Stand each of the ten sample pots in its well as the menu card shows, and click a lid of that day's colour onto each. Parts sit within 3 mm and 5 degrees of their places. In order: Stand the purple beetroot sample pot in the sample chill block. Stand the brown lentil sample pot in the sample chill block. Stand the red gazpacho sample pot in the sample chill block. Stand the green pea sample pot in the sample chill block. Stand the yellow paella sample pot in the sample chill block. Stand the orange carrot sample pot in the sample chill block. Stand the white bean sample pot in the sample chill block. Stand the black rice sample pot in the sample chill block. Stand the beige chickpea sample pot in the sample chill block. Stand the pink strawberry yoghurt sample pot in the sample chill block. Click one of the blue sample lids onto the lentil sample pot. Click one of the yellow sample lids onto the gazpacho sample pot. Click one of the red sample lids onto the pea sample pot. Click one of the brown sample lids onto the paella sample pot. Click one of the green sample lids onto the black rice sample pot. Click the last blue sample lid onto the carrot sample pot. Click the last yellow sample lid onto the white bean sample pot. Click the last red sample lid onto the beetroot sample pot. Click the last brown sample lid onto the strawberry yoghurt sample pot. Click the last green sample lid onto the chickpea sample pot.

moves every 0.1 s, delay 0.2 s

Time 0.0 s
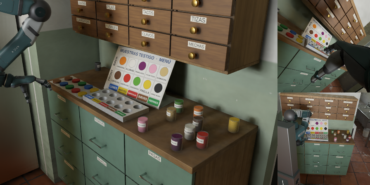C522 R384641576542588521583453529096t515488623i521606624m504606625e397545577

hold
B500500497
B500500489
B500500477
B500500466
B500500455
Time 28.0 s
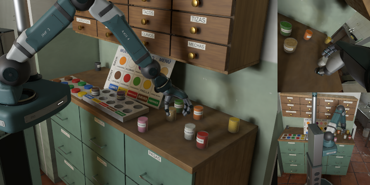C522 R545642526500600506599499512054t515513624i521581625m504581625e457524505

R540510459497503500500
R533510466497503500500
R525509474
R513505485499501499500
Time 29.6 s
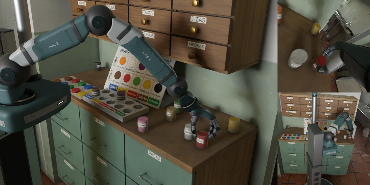C522 R566654505500600500600500506042t515519624i521575626m504576625e472542496

R500500500t503533489i499477494
R500499500t504534488i499474493m500487497
R499490500
R497479501i499475493m501488497
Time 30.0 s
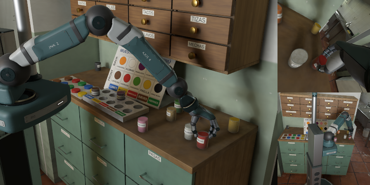C522 R566654505500600500600500506037t515522624i521574625m504574624e472542496

R489465503500499500500t503532489i499477494m501489497
R480457507500498500500t503530490i499479494m501491497
R471461515500497500500t503528492i499481495m501491498
R464471523500495500500t503526493m501492498
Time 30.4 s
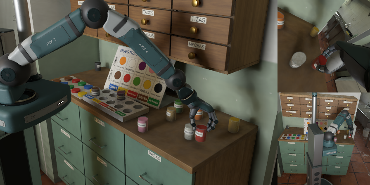C522 R563644506500600500600500506037t515522624i521574625m504574625e468536496

R460483532500493501500t502525493i500482496
R458491537500492501500t502524493i500483496
R457497541500491501500m500492498
R458500542500491501500
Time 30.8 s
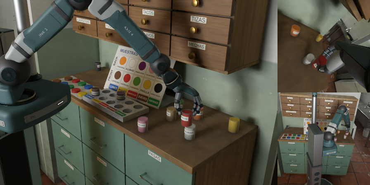C522 R549633516501600500599500514037t515521624i522574625m504574625e457523499

R458502543500490501500
R458502544500490500500
R458503544500489500500
R458504544500489501500
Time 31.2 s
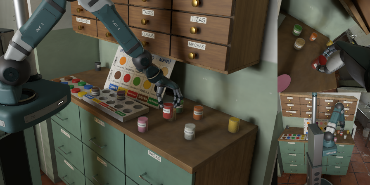C522 R531633532500600499596500527037t515522624i522574625m504574625e448516504

R459504544500489501500
R458504544501488501500
R458504544501488500500
R458505545500488500500
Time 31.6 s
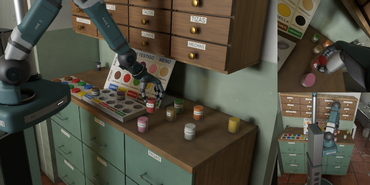C522 R515635549500600499591500542037t515522624i522574625m504574625e442513511

R458504545500487500500
R458504544500487501500
R457504544500487501500t503524494
R457505544501487500500
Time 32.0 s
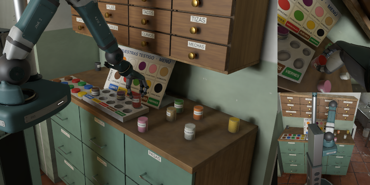C522 R498637566501600500581500558037t515522624i522574625m504574625e436512517

R457505544501487500500
R457505544500487500500
R457506544500487501500
R457507544500487500500
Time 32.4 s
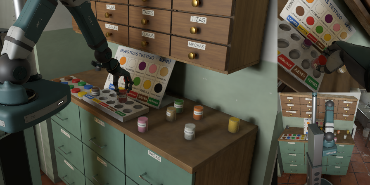C522 R481639583501600500569500572037t515521624i522574625m504574625e431512525

R458509544501487500500
R459510542501488500500t504525493
R466510535500490501500
R474509526500493501500
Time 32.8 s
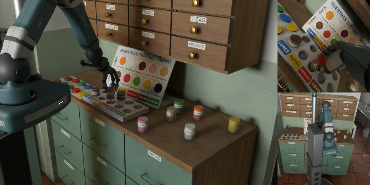C522 R465642600501600500555500584037t515521624i522574625m504574625e426515533

R485505515t503526492i498482495m501492497
R493501506501499500500
hold
Rt502528492i500481496m500491498
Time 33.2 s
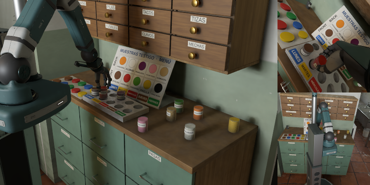C522 R456645609500600500548500588037t516521624i521574625m504574625e424518540

Rt502529491i500480495
hold
R499501500t502528492i499481495
R499503500501501500500t502527492i499482495
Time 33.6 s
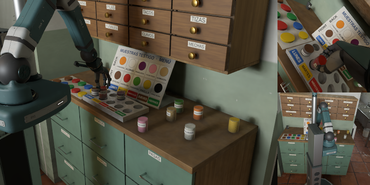C522 R456645609500600500547500588037t516521624i522573625m504573625e423518540

R500506500t502526492m501492497
R500510499t502525493i499483496
R500512499
R500512500
